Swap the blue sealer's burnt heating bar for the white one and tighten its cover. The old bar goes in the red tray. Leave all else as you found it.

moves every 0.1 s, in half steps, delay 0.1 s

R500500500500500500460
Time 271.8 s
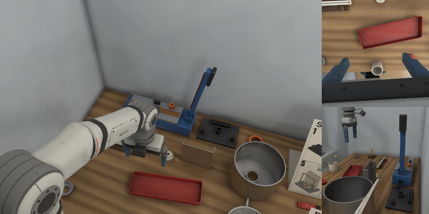C550 R486711366500600500595500470110e445607295

R497502510500502500460
R495506525500506500460
R493510548500510500460
R490514570500514500460
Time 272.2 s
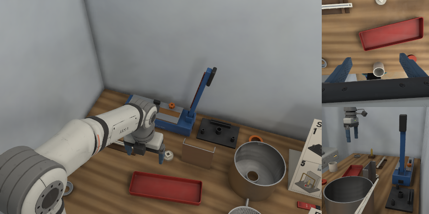C550 R485712371500600500594500466090e447608299

R485520591500518500460
R483522605500520500461
R482522612500522500500
R482524614502524500500
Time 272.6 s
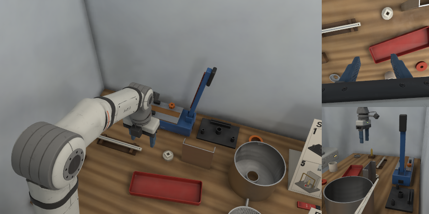C550 R482716392500600499588499453054e452612317

R482524614502524500500
R482524612502522502500
R480524612500522502500
R480522614500524500500
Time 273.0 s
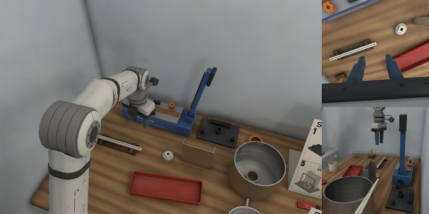C550 R478721415500600499579500439042e455621336

R482522614502524500500
R482524612502522500500
R484522603502520500500
R483520595502520500500
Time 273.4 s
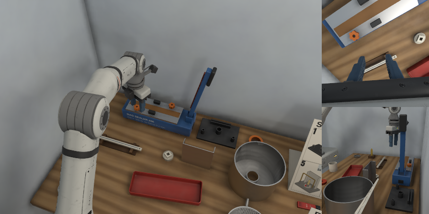C550 R474726438500600499569499427042e455635354

R488514574502516500500
R491510552502510500500
R496506529
R499502510500502500500
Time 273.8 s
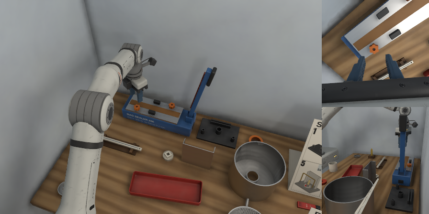C550 R473729450500600500562500422042e455644363

hold
hold
R500500500
R500512500
R498528500502500500500
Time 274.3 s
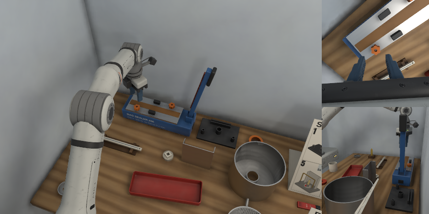C550 R473729451500600500562500422042e455645363

R496550499
R496562499
R496562499
R498554500
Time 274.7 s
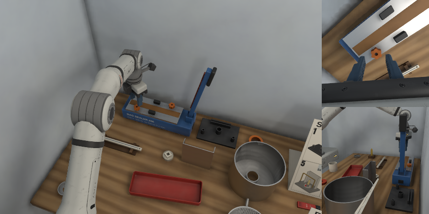C550 R472740450500600500562500422042e455648366

R500540500
R500530498
R500516498
hold
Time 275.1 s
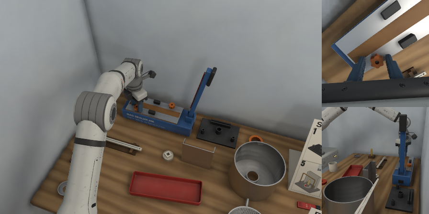C550 R472748450500600500562500422042e455650367

hold
R500498500500500498460
R500500500500500498460
R500500500500500500460
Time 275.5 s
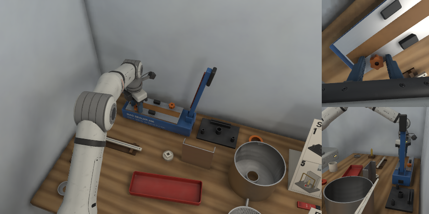C550 R472748450501600500562499422037e455650367

R500500500500500500463
hold
hold
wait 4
R497498505502454500500
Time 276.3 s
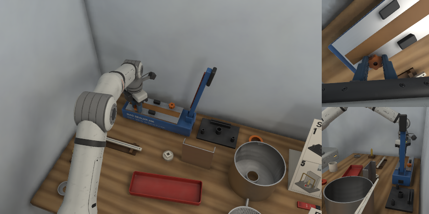C550 R472748450501600500562499421027e455650367

R497498505500408500500
R497498505500384500500
R497498505500382500500
R497498505500382500500
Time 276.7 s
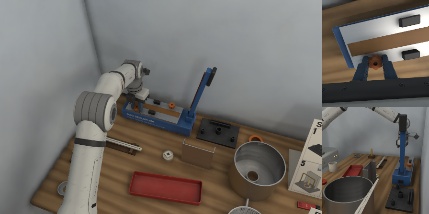C550 R472748450501600500596499472027e455650367

R499498504498384500500
R499498504498384500500
R499498504500382500500
R499498504500382500500
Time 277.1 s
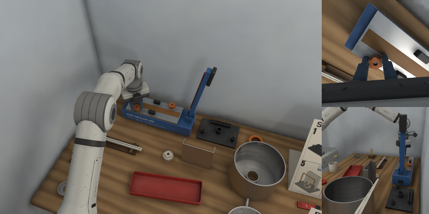C550 R472748450501600500585499552027e455650367

R499498504500382500500
R501498504500382500500
R501498504500382500500
R501498506498384500500
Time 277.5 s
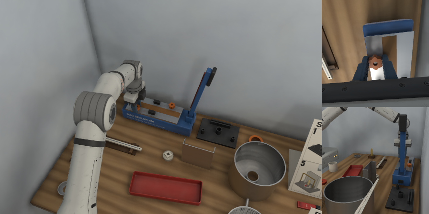C550 R472748450501600501518499598027e455649367

R501498506498384500500
R501498506500382500500
R501498506500384500500
R499498506500402500500
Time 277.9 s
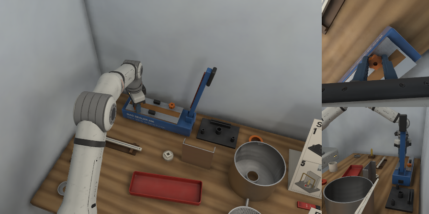C550 R472748450501600500440500580027e455650367

R499498508500424500510
R499498508500456500508
hold
hold
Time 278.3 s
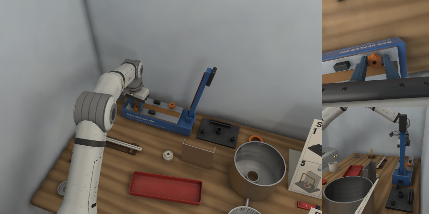C550 R472748451501600500411500546036e455650367

R500498498500506500500
R500500498500542500500
R500500500502582500500
R500500500502604500500
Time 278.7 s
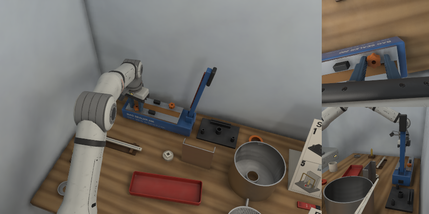C550 R472748450501600500422500562035e455650367

R500498500500608500500
R500500500500608500500
R500500500500608500500
R500500498502608500500
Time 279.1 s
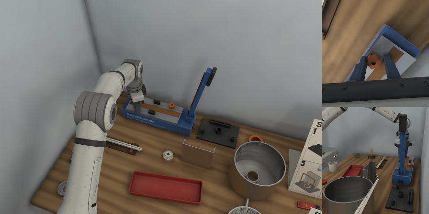C550 R472748451501600500487500599035e455650367

R500500500502608500500
R500498500500606500500
R500500500500606500500
R500500500500608500500
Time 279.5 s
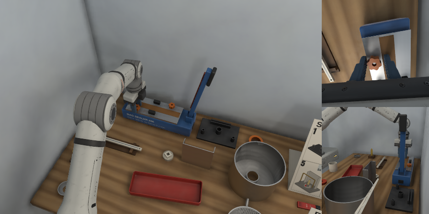C550 R472748451501600501560499580035e455650367

R500498498500608500500
R500498500502608500500
R500500500502608500500
R500500498502608500500
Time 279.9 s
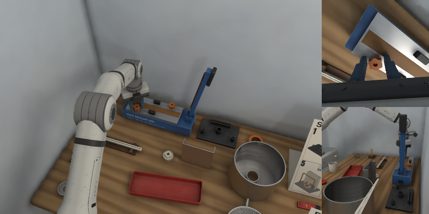C550 R472748451501600501599499515035e455650367

R500500500500606502500
R500498500500606502500
R500500500500608500500
R500500498502608500500
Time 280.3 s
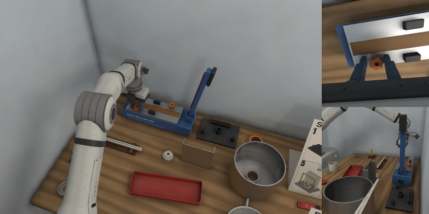C550 R472748451501600500581500442035e455650367

R500500500502608500500
R500498500502608500500
R500500500500608500500
R500500500500606500500
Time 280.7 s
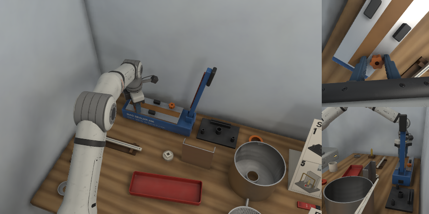C550 R472748451501600501517500401035e455650367

R500500500502606500500
R500498500502608500500
R500498498502606502500
R500500500500590502500
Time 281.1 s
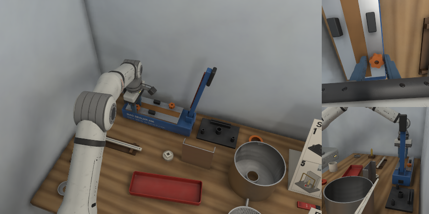C550 R472748451501600501443501418035e455650367

R500500500500568500500
R500500500500538500500
R500498498500514500500
hold
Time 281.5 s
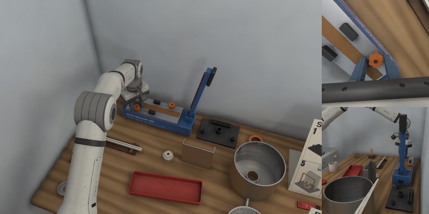C550 R472748450501600500415501447035e455650367

R500500500500500500465
hold
hold
hold
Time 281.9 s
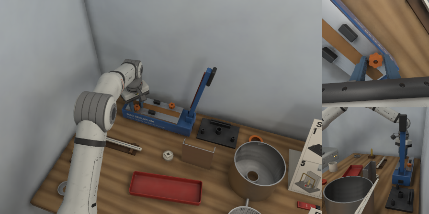C550 R472748450500600500415501448028e455650367

hold
hold
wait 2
R502498500500456500500
R502498500500414500500
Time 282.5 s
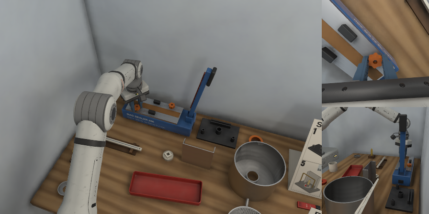C550 R472748450500600500416501446026e455650367

R502498502500394500500
R502498502500392500500
R503498504500390498500
R505498503500390498500
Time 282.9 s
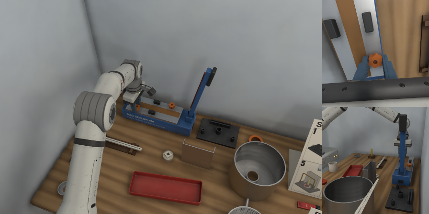C550 R471748450501600500475501403026e455650367

R505498505500390500500
R505498505500390500500
R503498508500390500500
R503498508500392498500
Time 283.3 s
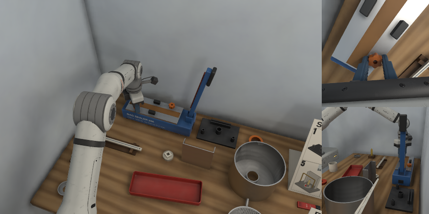C550 R471748449500600500550500414026e455650367

R503498508500392498500
R501498508500390498500
R501498508500390500500
R499498510500390500500
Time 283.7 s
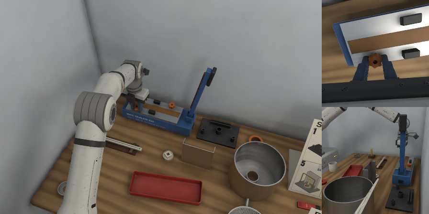C550 R472748449501600500596499473026e456650367

R499498510502390500500
R497498510502390500500
R497498508502390500500
R495498509502392500500
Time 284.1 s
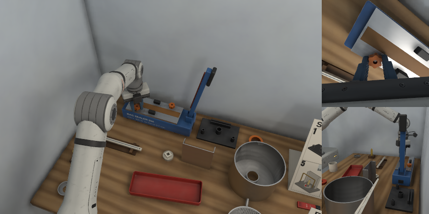C550 R472748449501600499587499548026e456650367

R495498509502392500500
R493498507500390502500
R493498507500390502500
R493498505500390502500
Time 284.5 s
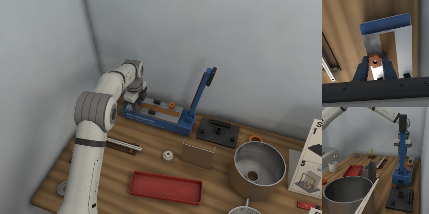C550 R473748450501600500529500596026e456650367

R493498505500390502500
R492498503500390500500
R492498503498390500500
R492498501498394500500
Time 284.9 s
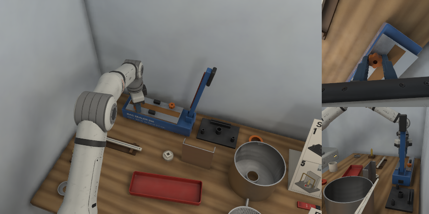C550 R473748450502600501453500588026e455650367

R494498501498410500500
R494498499498430500510
R494498499498458500509
hold
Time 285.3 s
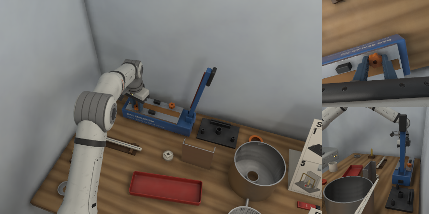C550 R472748451501600501412500548026e455650367

hold
R500500500498506500500
R502500500500542500500
R500500500500584500500
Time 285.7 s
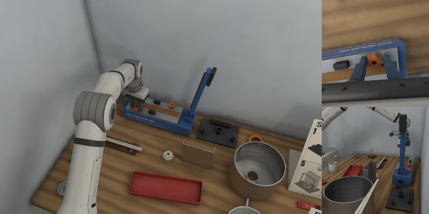C550 R472748451501600501413501549035e455650367

R500500498500604500500
R500500500500608500500
R500500500502608500500
R500498498502610500500
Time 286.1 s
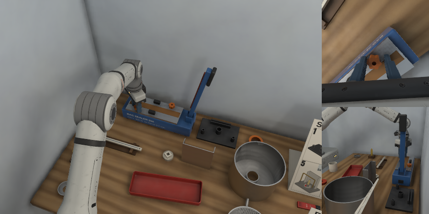C550 R472748451501600500469500595035e455650367

R500498498500610500500
R500500500500608500500
R500500500500608500500
R500500500502608500500
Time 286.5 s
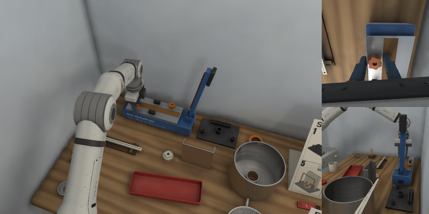C550 R472748450501600500545499589035e455650367

R500498500502608500500
R500500500500608500500
R500500500500610500500
R500500500502610500500
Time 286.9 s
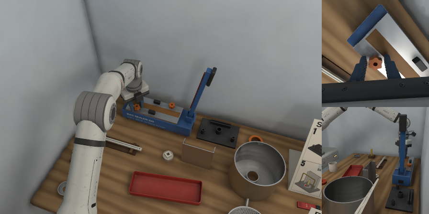C550 R472748451501600500595499532035e455650367

R500498498502608500500
R500498498502608502500
R500500500500608502500
R500500500500608500500
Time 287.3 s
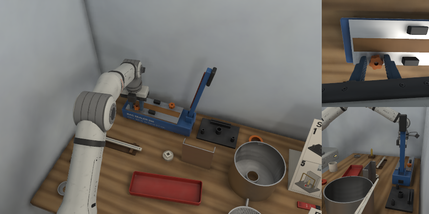C550 R472748450501600501590500455035e455650367

R500500500500610500500
R500500500502610500500
R500498500502608500500
R500498500502608500500
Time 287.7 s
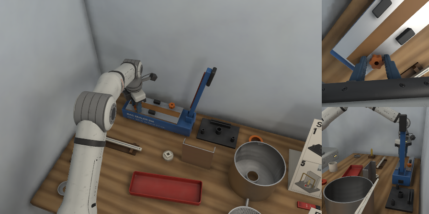C550 R472748451501600501532500405035e455650367

R500498498500608500500
R500500498500608500500
R500500500502608500500
R500500500502606500500
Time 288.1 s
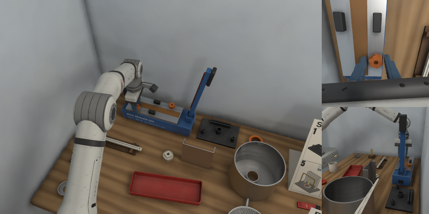C550 R472748450501600500456501410035e455650367

R500500500502592500500
R500500500500570500500
R500500500500540500500
hold
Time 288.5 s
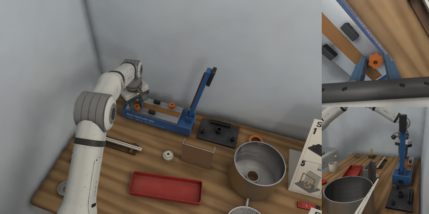C550 R472748450501600500413501450035e455650367

hold
R500498500500498500465
hold
hold
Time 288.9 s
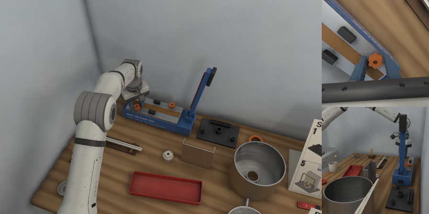C550 R472748451501600500412501452035e455650367

hold
hold
hold
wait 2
R500500500500458500500
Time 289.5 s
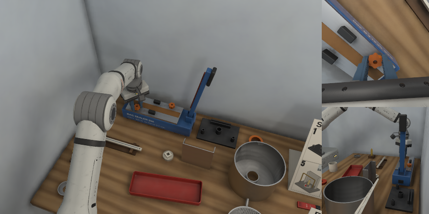C550 R472748450501600500412501452027e455650367

R500500500500414500500
R500500500500392500500
R502500500500390500500
R502500502498390500500
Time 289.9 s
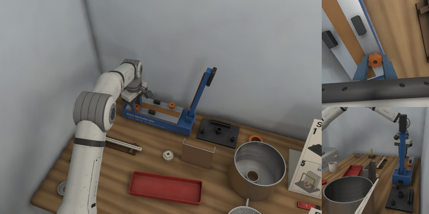C550 R471748450501600501453501412027e455650367

R502500502498392500500
R502500502498392500500
R503500504500390500500
R503500504500390500500
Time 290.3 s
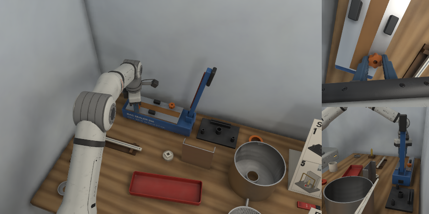C550 R471748450501600501529500404027e455649367

R503500506500390498500
R503500506500390498500
R501500508500390498500
R501500508500392498500
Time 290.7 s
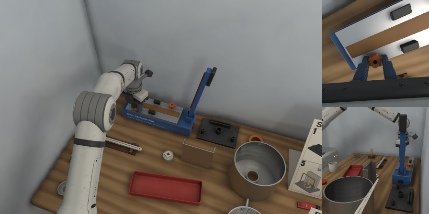C550 R472747449501600501588500453027e455649367

R499500508500392498500
R499500508500390498500
R497500508500390498500
R497500508500390500500
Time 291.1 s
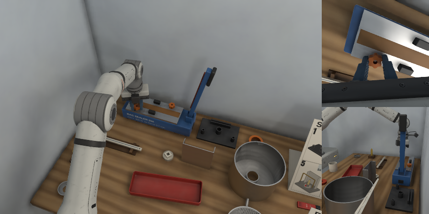C550 R472747449501600500596499529027e456650367

R495500509500390500500
R495500507502390500500
R495500507500390500500
R495500507500390502500
